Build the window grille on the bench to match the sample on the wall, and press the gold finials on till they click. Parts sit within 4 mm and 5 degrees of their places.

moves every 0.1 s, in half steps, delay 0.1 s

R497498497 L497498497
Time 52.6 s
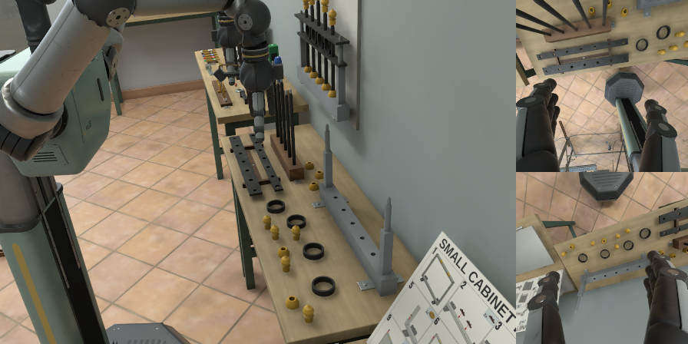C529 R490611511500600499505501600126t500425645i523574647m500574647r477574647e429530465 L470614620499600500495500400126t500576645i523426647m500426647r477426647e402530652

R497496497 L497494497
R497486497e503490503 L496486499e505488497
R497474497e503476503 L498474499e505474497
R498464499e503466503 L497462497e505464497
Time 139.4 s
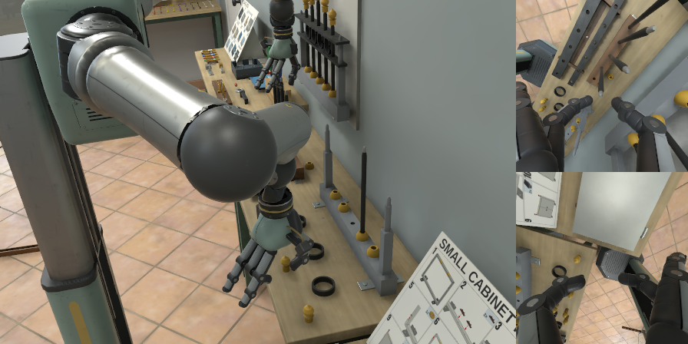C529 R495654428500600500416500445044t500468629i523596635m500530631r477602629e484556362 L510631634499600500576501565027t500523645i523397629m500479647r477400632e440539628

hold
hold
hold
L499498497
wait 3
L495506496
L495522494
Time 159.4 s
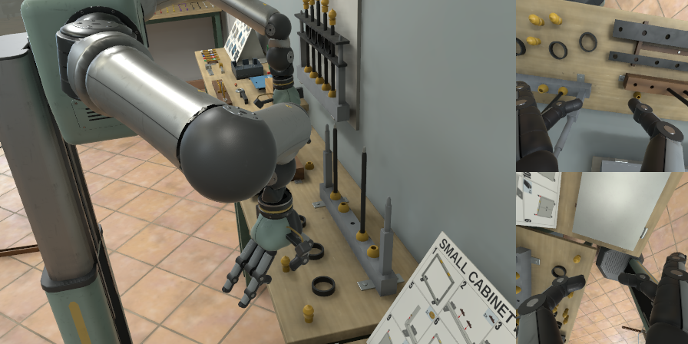C529 R495654428500600500416500445044t500468629i523596635m500530631r477602629e484556361 L509656590507600499475503597064t500548645i523399630m500466634r477401632e450545624

L504554554t500491490m500504498
L513556552499498496500t500490487
L520554550499498496500t500491490m500499500
L522554551t500494499i500500499m500507497r500498498
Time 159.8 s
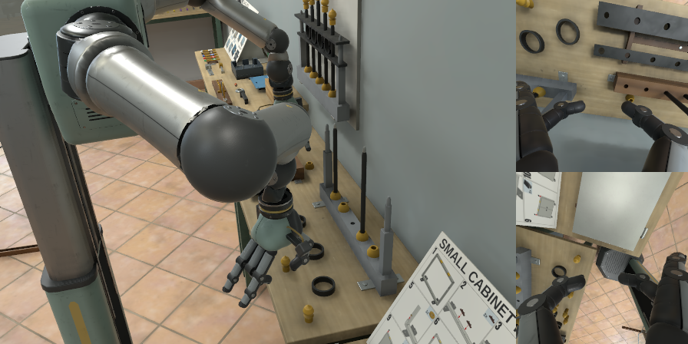C529 R496654428500600500416500445044t500468629i523596635m500530631r477602629e484556362 L510669602509600499473504596047t500535633i523399630m500470631r477401632e447551625

L527554548501498496500t500504504i500499499m500501500r500497497
L527554548499496496500t500502500
L527554548t500499497i500497497r500496496
L527554548501498496500t500496498i500498498m500506498r500497497
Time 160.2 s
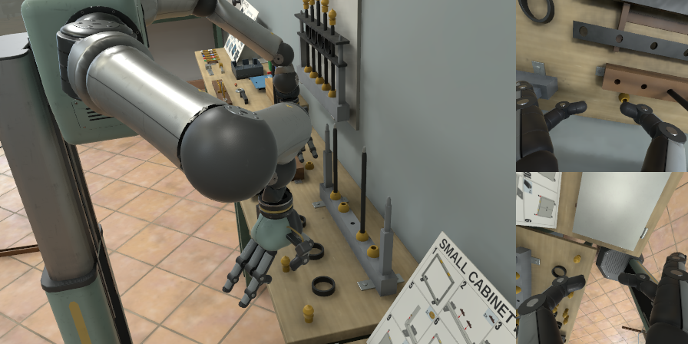C529 R495654428500600500417500445044t500468629i523596635m500530631r477602629e484556362 L516681613511599499471504596045t500534632i523400632m500472631r477402633e452558622

L526554550501498496500t500501500i500497497m500499500r500496496
L524554549501498496500t500501500m500499500
L524552545501498496500t500499498m500496501r500496496
L522548543501498496500t500498498
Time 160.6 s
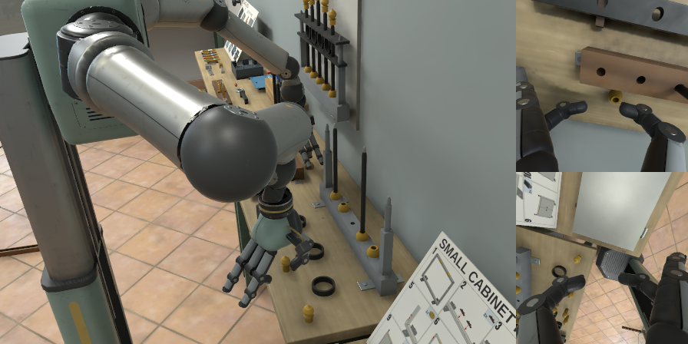C529 R495654428500600500417500445044t500468629i523596635m500530631r477602629e484556362 L522694625513599499470505595043t500533631i523401632m500472630r477402633e458568616

L519536533501498496500
L513526525
L506514514
Lr500496496
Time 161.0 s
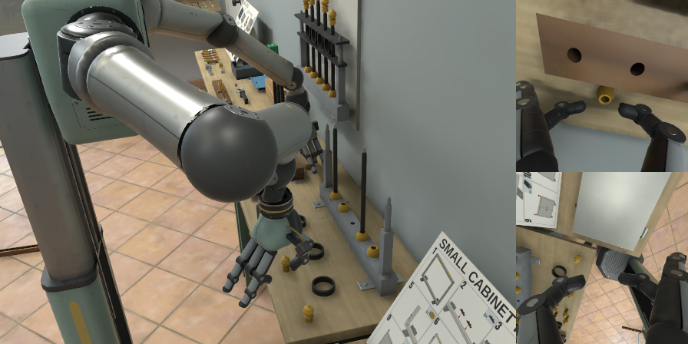C529 R496654428500600500417500445044t500468629i523596635m500530631r477602629e484556362 L527702632514599499469505595043t500531629i523401632m500471631r477403634e463578608

L498498499
hold
Lt500498500m500501500r500495495
L498508499t500494500m500505500
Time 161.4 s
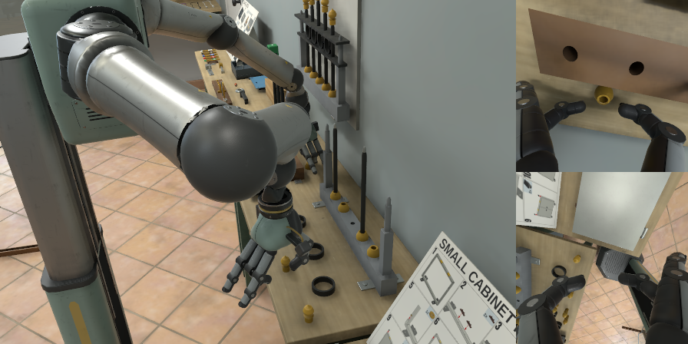C529 R495654428500600500416500445044t500468629i523596635m500530631r477602629e484556361 L527702632514599500469505595043t500531629i523401632m500471631r477403634e464580607

L500522500
L498528499t500495500m500505500
L498528499m500505500
L498522499t500497500m500505500
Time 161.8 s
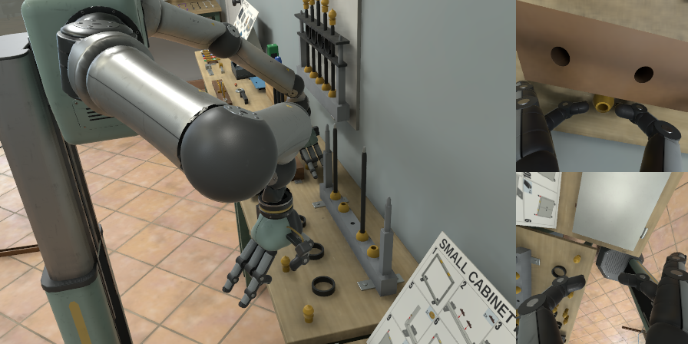C529 R495654428500600500416500445044t500468629i523596635m500530631r477602629e484556362 L527707632514599500469505595033t500526629i523401632m500476631r477402634e465585602

L496514499m500505500
L496506499499500497500t500497500m500505500
Lt500502501m500501500
Lt500499500i500498498m500505498r500496497
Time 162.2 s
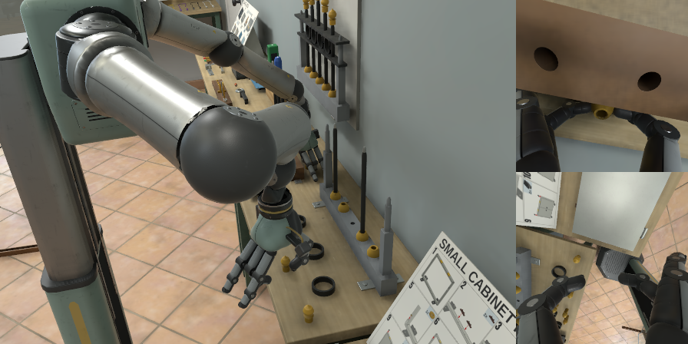C529 R495654428500600500416500445044t500468629i523596635m500530631r477602629e484556362 L527710633515599500469505595026t500524628i523401632m500479631r477402634e466590598

Lt500497499i500501501m500509495r500499500
L495504496500500500500t500496499i500505504m500511495r500503503
Lt500496499i500507505r500507505
Lt500494499i500508506m500511496r500507506
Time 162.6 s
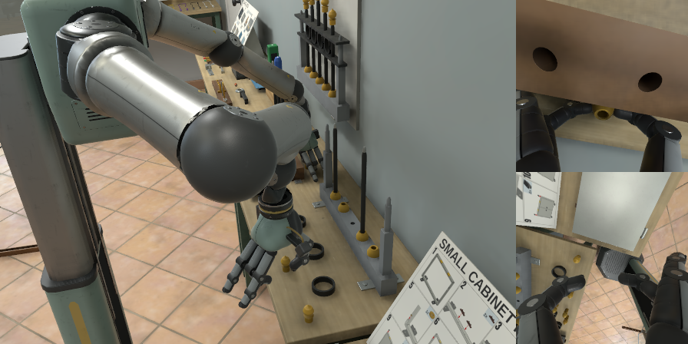C529 R495654428500600500416500445044t500468629i523596635m500530631r477602629e484556362 L527710632515599500469505595025t500524627i523401633m500481630r477403634e466590598

Li500506505r500507505
Li500506505r500507504
Lr500506504
Li500508506
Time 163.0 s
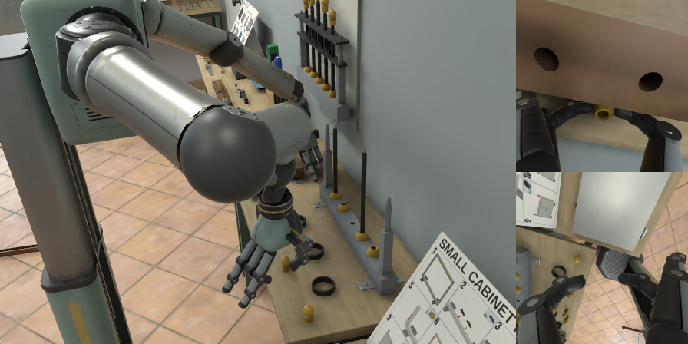C529 R495654428500600500417500445044t500468629i523596635m500530631r477602629e484556362 L527710632515599499469505595024t500524627i523403634m500482630r477411640e466590598

Li500508506r500506503
Lr500504502
L496504499
Lr500505503
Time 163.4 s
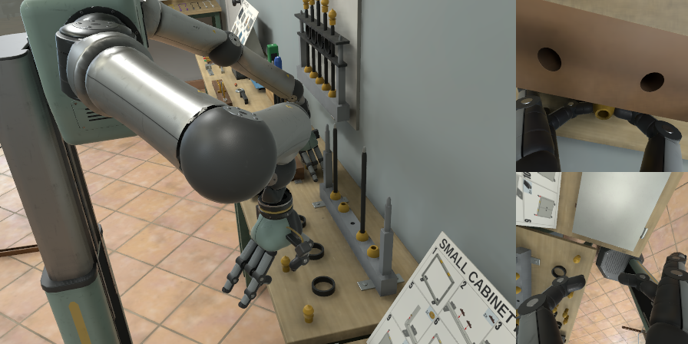C529 R495654428500600500416500445044t500468629i523596635m500530631r477602629e484556362 L527709632515599498469506595024t500524628i523405636m500482630r477413641e466590598

hold
L496490501
L494472498
L491452487
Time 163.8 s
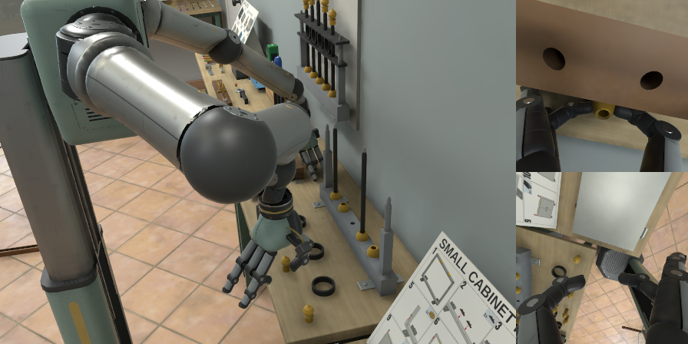C529 R496654428500600500416500445044t500468629i523596635m500530631r477602629e484556362 L527708632515599499469506595024t500524628i523409638m500482630r477417643e466588599

L490436464
L483432438
L479438418e479440542
L471456410499508502500
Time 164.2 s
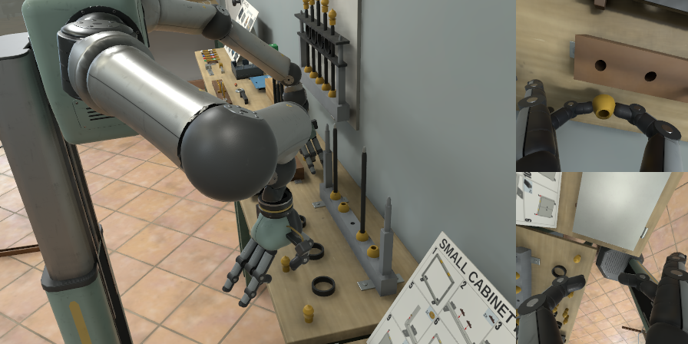C529 R495654428500600500417500445044t500468629i523596635m500530631r477602629e484556361 L525696622515599500469505595024t500524628i523411640m500482630r477418644e459574613

L460476406499518502500
L451490407498526499500
L448494411498530499500
L446498410499530502500
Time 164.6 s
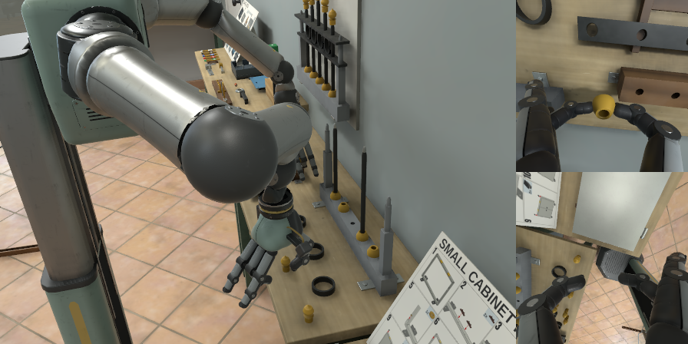C529 R496654428500600500416500445044t500468629i523596635m500530631r477602629e484556362 L516691602515599497483505598024t500524628i523411640m500482630r477418644e454566619

L447498408499530502500e504494499
L446498410500532500500e508498496
L449498409500532500500e508502494
L449498409498532499500e514506490
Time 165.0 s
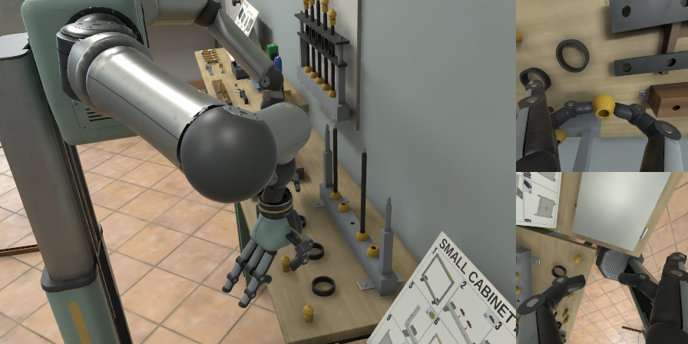C529 R496654428500600500416500445044t500468629i523596635m500530631r477602629e484556362 L505691582514599494507505600024t500524628i523411640m500482630r477418644e453565620

L452498410498532499500e522508484
L471496410499532502500
L499496410499534502500
L530498415500534500500
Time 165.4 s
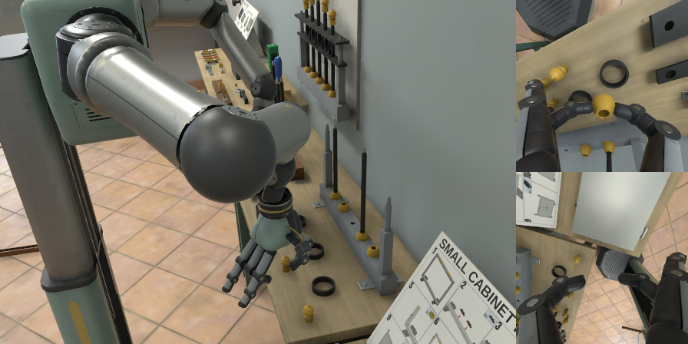C529 R495654428500600500417500445044t500468629i523596635m500530631r477602629e484556362 L498690562511599491531505595024t500524628i523411640m500482630r477418644e458567617

L559498424500532500500
L575496433500530500500e571502426
L582496437500528500500e568498421
L581496441500528500500
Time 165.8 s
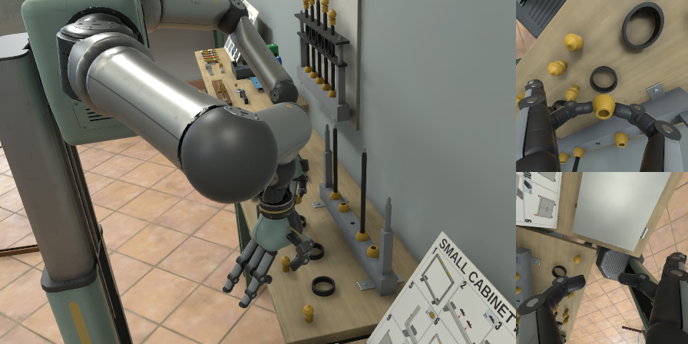C529 R496654428500600500416500445044t500468629i523596635m500530631r477602629e484556362 L512690546509599488553505584024t500524628i523411640m500482630r477418644e472569603

L581496441498528499500
L583496442498528499500
L582496444500528500500t500493497
L583496442501528498500
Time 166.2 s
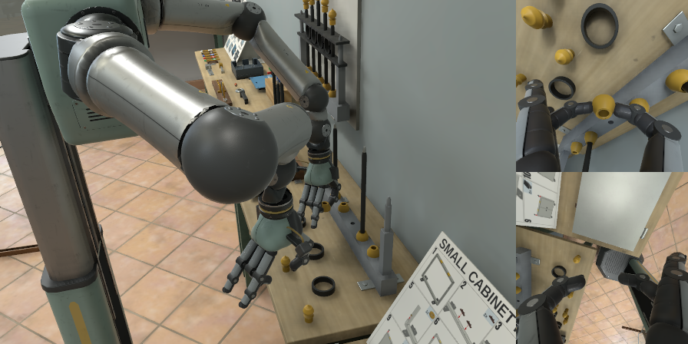C529 R495654428500600500417500445044t500468629i523596635m500530631r477602629e484556362 L531690533505599486570506571024t500524628i523411640m500482630r477418644e484569586

L580498443501526498500
L565498453501522498500
L546496466501516498500
L524496484501508498500
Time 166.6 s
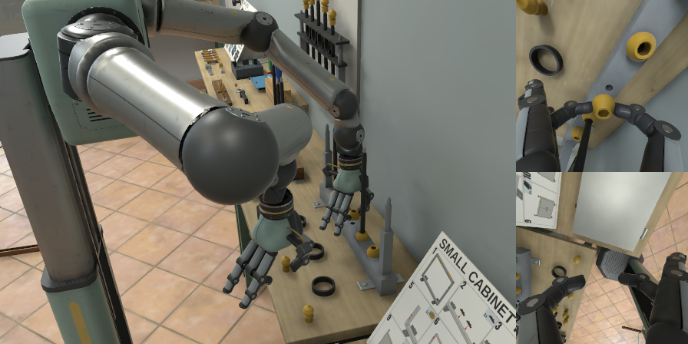C529 R496655428500600500416500445044t500468629i523596635m500530631r477602629e484556362 L547690521503599485582506557024t500524628i523411640m500482630r477418644e491572564

L505496497
hold
hold
L488508519
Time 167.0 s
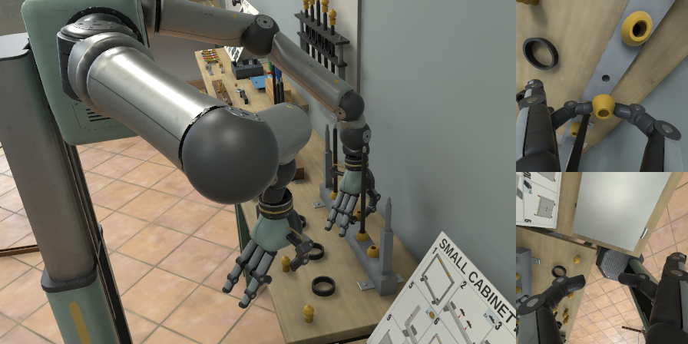C529 R495654428500600500417500445044t500468629i523596635m500530631r477602629e484556362 L549690520503599486583505555024t500524628i523411640m500482630r477418644e492573558

L480518531
L480522530
L488520519
L493516508
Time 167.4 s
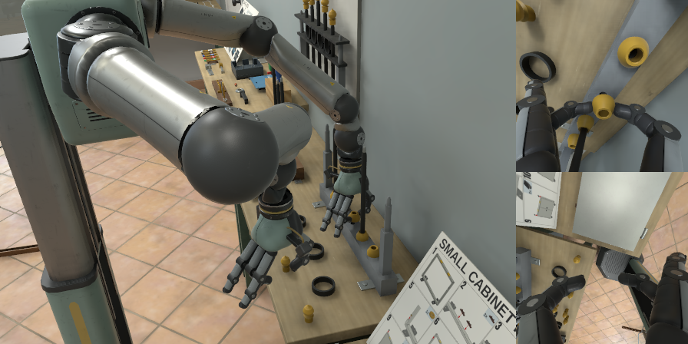C529 R496654428500600500416500445044t500468629i523596635m500530631r477602629e484556362 L546694525503599486583505555024t500524628i523411640m500482630r477418644e491574563

L495510503500502500500
L496508501
L496504501
hold
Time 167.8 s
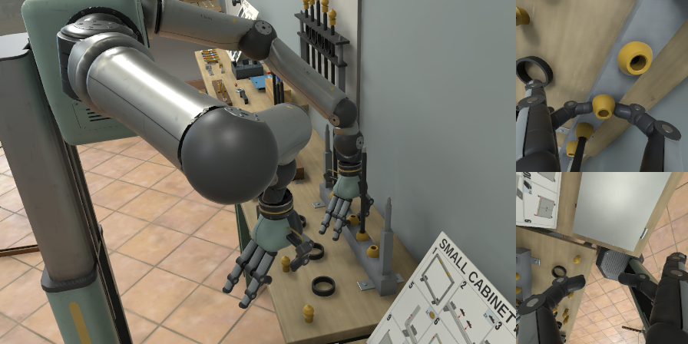C529 R496654428500600500416500445044t500468629i523596635m500530631r477602629e484556361 L546697526503599486584505554024t500524628i523411640m500482630r477418644e490577562

hold
L497500501t500496498m500505498
Lt500500499m500501500
Lt500501500m500499500
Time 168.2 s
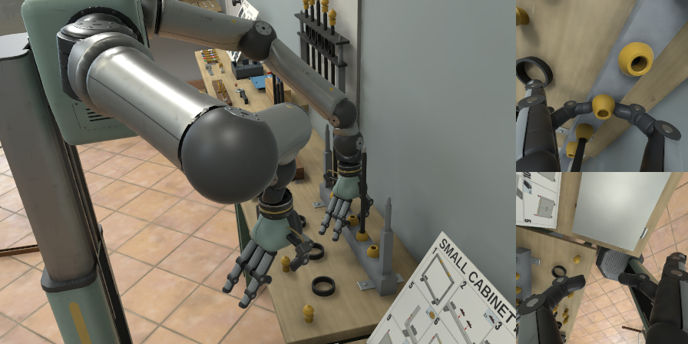C529 R495654428500600500417500445044t500468629i523596635m500530631r477602629e484556362 L546697526503599486584505554024t500524628i523411640m500481631r477418644e490577562

hold
Lt500501500m500500499
Lt500502500m500499499
Lt500506500i500499499m500495499r500499499
Lt500510502i500493495m500489500r500489493
Lt500511502i500494496m500491500r500487492
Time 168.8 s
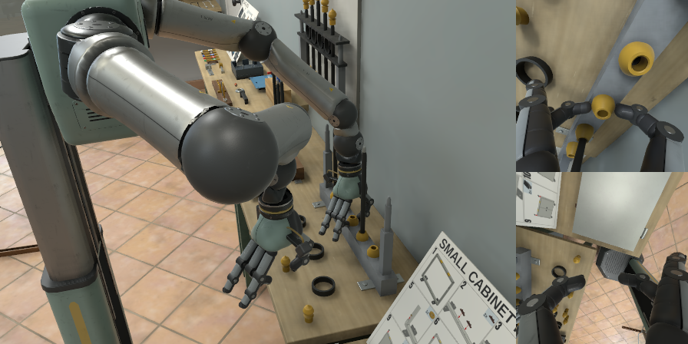C529 R496654428500600500416500445044t500468629i523596635m500530631r477602629e484556362 L546697526503599486584505554032t500527627i523412640m500477630r477418644e490577562

Lt500510503i500488491m500495501r500487491
Lt500506501i500492494r500489491
Lt500498500i500492494r500492493
Lt500495499r500493495
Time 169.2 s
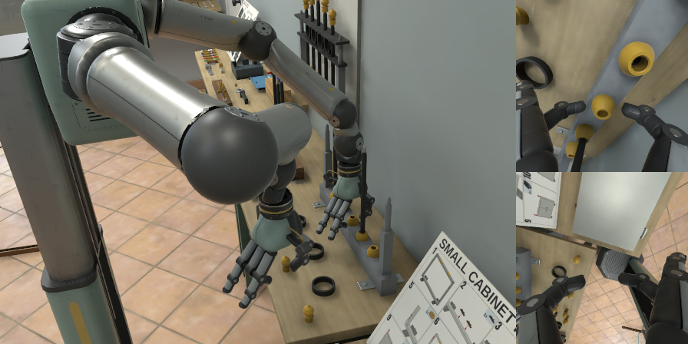C529 R496654428500600500416500445044t500468629i523596635m500530631r477602629e484556362 L546697526503599486584505554048t500536629i523401633m500470631r477403633e490577561

Li500497497
hold
hold
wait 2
L497488503
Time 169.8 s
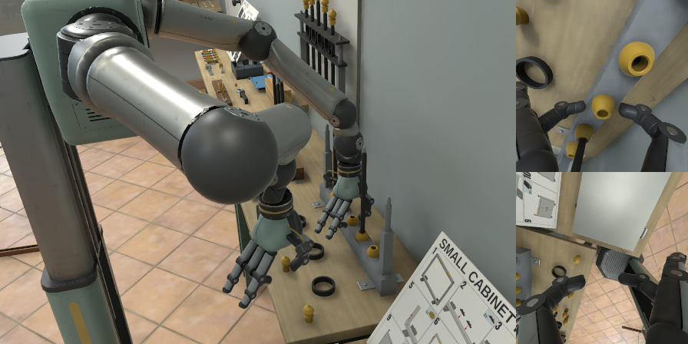C529 R496654428500600500417500445044t500468629i523596635m500530631r477602629e484556362 L546697526503599486584505554043t500532629i523398629m500470631r477398629e490577561

L497474501
L497456501
L496440501
L497436503
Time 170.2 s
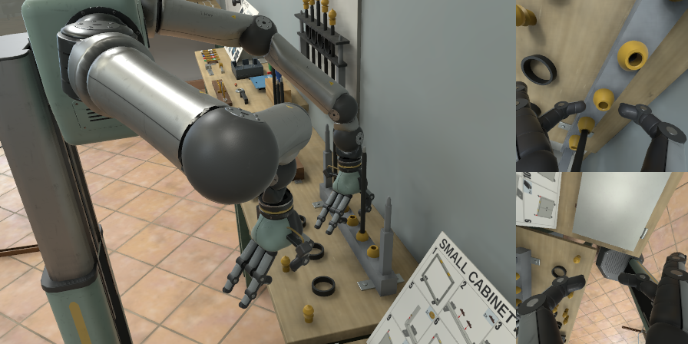C529 R496654428500600500416500445044t500468629i523596635m500530631r477602629e484556362 L546692526503599486584505554043t500532629i523398629m500470631r477398629e491573565

L497446501
L497464501
hold
L498496499
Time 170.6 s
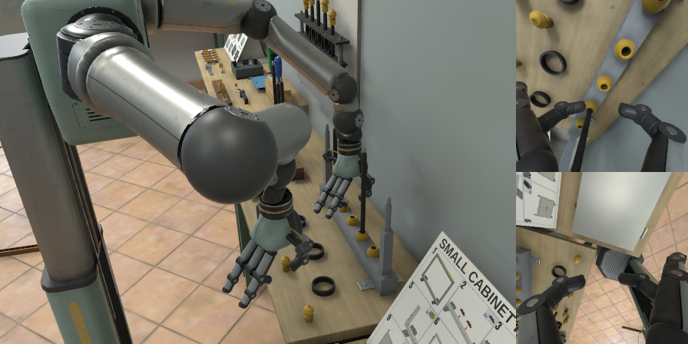C529 R495654428500600500417500445044t500468629i523596635m500530631r477602629e484556362 L546681526503599486584505554043t500532629i523398629m500470631r477398629e492565570

hold
hold
Lt500501503i500501501m500498502r500501501
Lt500510511i500507506m500489510r500508506
Lt500525517i500518513m500473516r500518513
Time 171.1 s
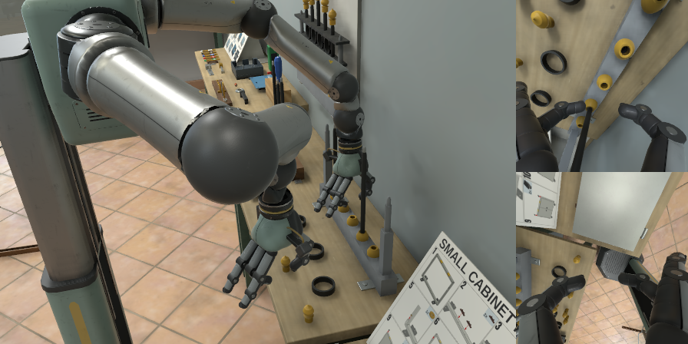C529 R496654428500600500416500445044t500468629i523596635m500530631r477602629e484556362 L546680526503599486584505554044t500532629i523398629m500470631r477398629e492565570

Lt500538514i500524515m500467514r500524515
Lt500535507i500522512m500471507r500521512
hold
Lt500511498m500490499
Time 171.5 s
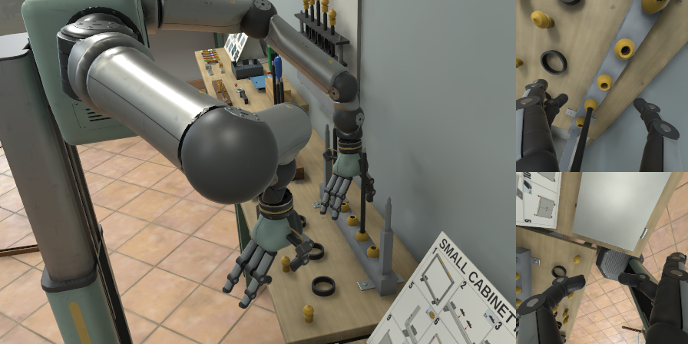C529 R496654428500600500417500445044t500468629i523596635m500530631r477602629e484556362 L546680526503599486584505554111t500565647i523420644m500436648r477419644e492565570

Lr500503501
hold
Lt500497500i500504501m500503500r500504500
Lt500493500i500508500m500507500r500507500
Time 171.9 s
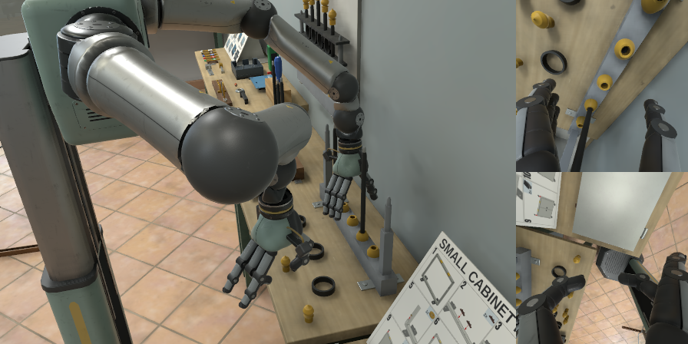C529 R496654428500600500416500445044t500468629i523596635m500530631r477602629e484556362 L546680526503599486584505554126t500575645i523426646m500427647r477426647e492565570

Lt500490500i500510500m500510500r500510500
Lt500490499i500511499m500510499r500510499
Lt500491499i500510499m500510499r500510499
Lt500493500i500511500m500510500r500510500
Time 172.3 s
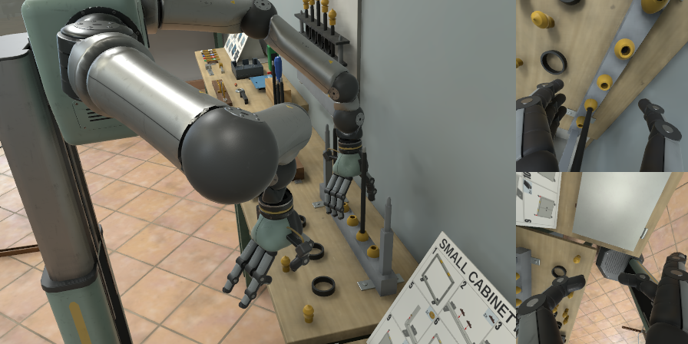C529 R496654428500600500416500445044t500468629i523596635m500530631r477602629e484556362 L546680526503599486584505554105t500563645i523440646m500440647r477440647e492565570

Lt500494500i500511500m500511500r500511500
Lt500494500i500511500m500511500r500511500
Lt500493500i500511500m500511500r500512500
Lt500492499i500512500m500511500r500511500
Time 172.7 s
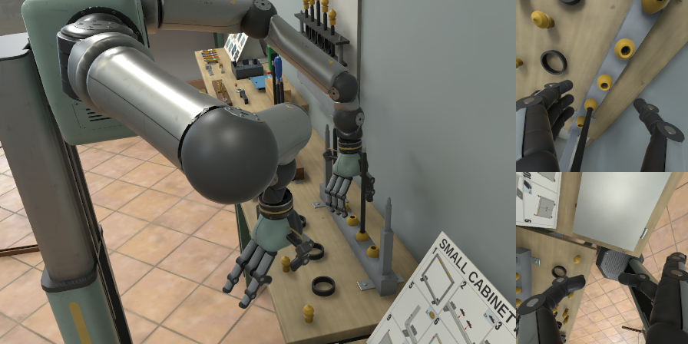C529 R496654428500600500416500445044t500468629i523596635m500530631r477602629e484556362 L546680526503599486584505554088t500557645i523451646m500451647r477451647e492565570

Lt500491499i500512500m500512500r500512500
Lt500491500i500512500m500512500r500512500
Lt500490500i500505500m500506500r500510500
Lt500490500i500505500m500505500r500505500
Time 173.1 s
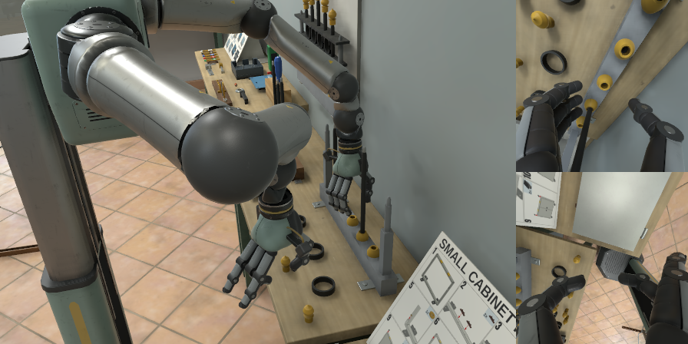C529 R496654428500600500416500445044t500468629i523596635m500530631r477602629e484556362 L546680526503599486584505554066t500549645i523464646m500464647r477464647e492565570

Lt500490500i500504500m500504500r500503500
Lt500490500r500502500
Lt500497500i500501500m500502500r500502500
Lt500487498i500507499m500508499r500508499
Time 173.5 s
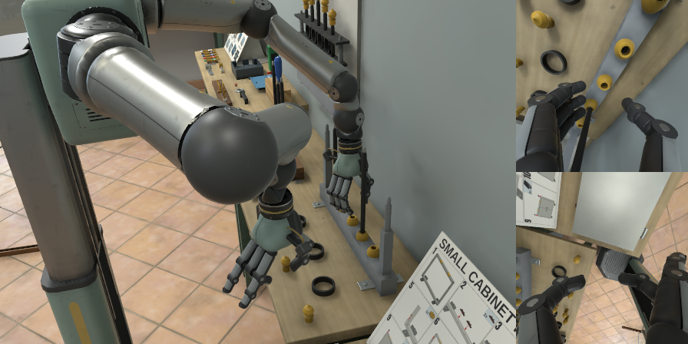C529 R496654428500600500416500445044t500468629i523596635m500530631r477602629e484556362 L546680526503599486584505554052t500538645i523468647m500468647r477468647e492565570

Lt500498500i500501500m500501500r500501500
Lt500496500r500499500
Lm500497500
hold
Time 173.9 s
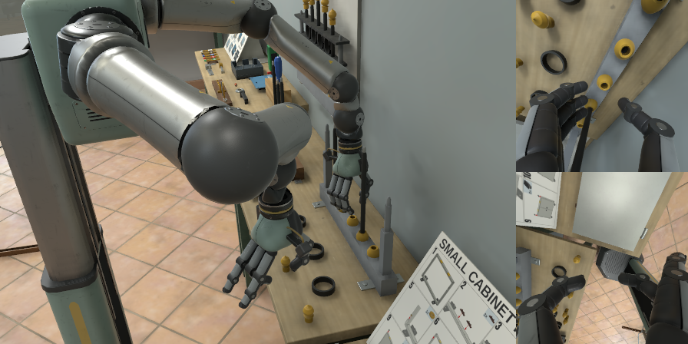C529 R496654428500600500416500445044t500468629i523596635m500530631r477602629e484556362 L546680526503599486584505554045t500533645i523470646m500471647r477470647e492565570

L482500509
L456502522500502500500
L431502535
L412504546503504499500
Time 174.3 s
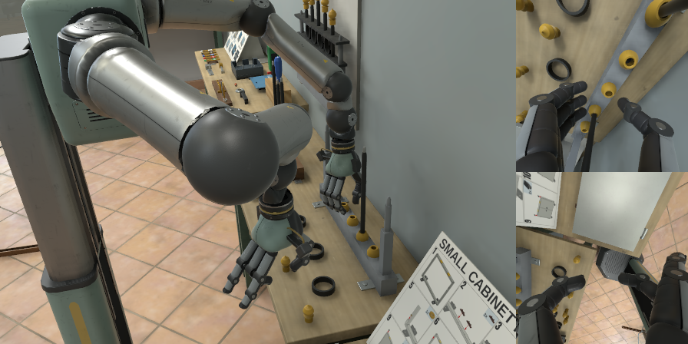C529 R496655428500600500416500445044t500468629i523596635m500530631r477602629e484556362 L540681528503599486584505554045t500533645i523470646m500469646r477469647e490564575

L406506559503506499500
L416506568502506501500
L427508580502508501500
L437510589504510501500e451502571
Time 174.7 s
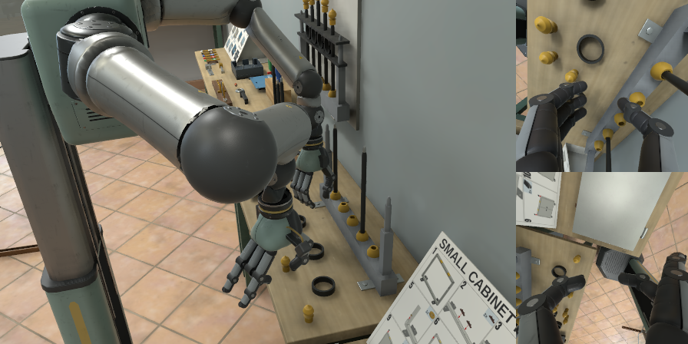C529 R495654428500600500417500445044t500468629i523596635m500530631r477602629e484556361 L521682541503599487586504550045t500533645i523470646m500469646r477469647e482562592

L445510596504510501500e445506569
L450510600504510501500e443504564
L452510600504510501500e434508563
L451510598504510501500
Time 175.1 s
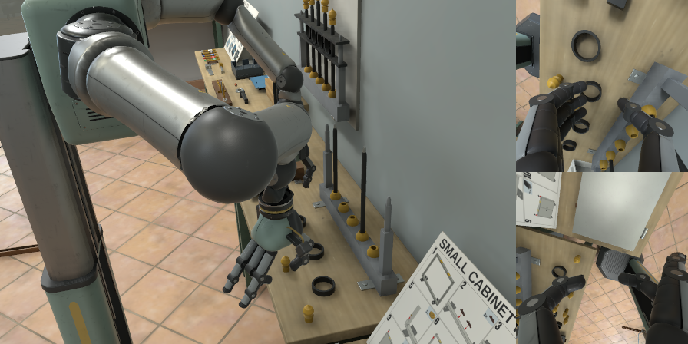C529 R496654428500600500416500445044t500468629i523596635m500530631r477602629e484556361 L509685562502599490590503543045t500533645i523470646m500469646r477469647e470563608

L450510602504510501500
L453508598504510499500e436504545
L453510598504508499500
L450510600504508501500
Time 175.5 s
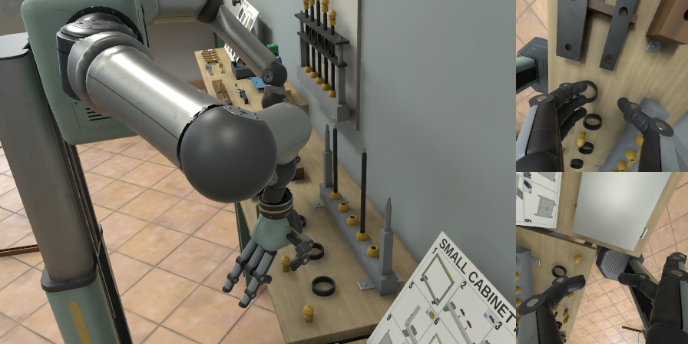C529 R495654428500600500416500445044t500468629i523596635m500530631r477602629e484556361 L498687584501600493593502537045t500533645i523470646m500469646r477469647e455563619

L453508597504510501500
L453510598504510499500e437504529
L453510597504508499500e438504525
L448510599504508501500e448496519
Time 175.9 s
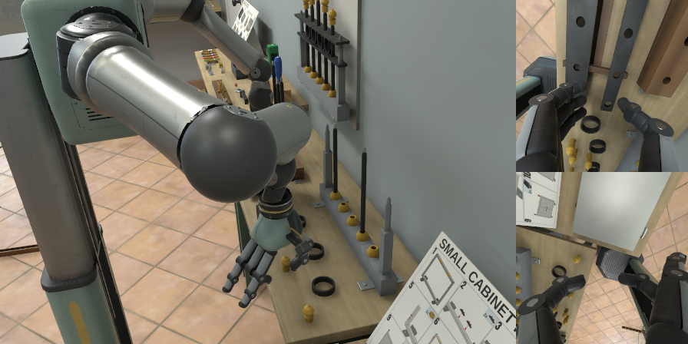C529 R495654428500600500417500445044t500468629i523596635m500530631r477602629e484556362 L488690606500600495595501530045t500533645i523470646m500469646r477469647e441563627

L459508600504510499500e467492513
L471508600504510499500e472500508
L494508601504508499500e489512501
L522508599504508501500
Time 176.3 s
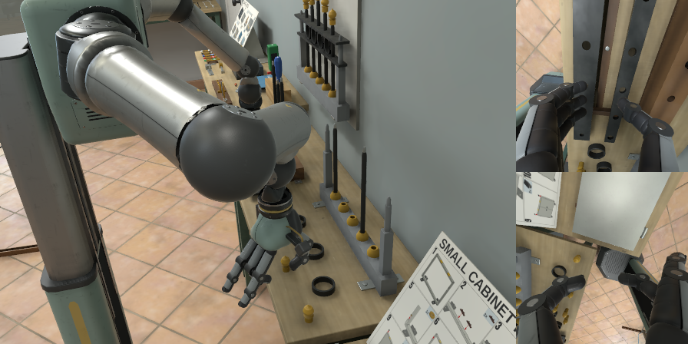C529 R495654428500600500416500445044t500468629i523596635m500530631r477602629e484556362 L480692628500600498597500523045t500533645i523470646m500469646r477469647e431562630

L537506585502506501500
L532504558503504499500
L518500535
L507498513
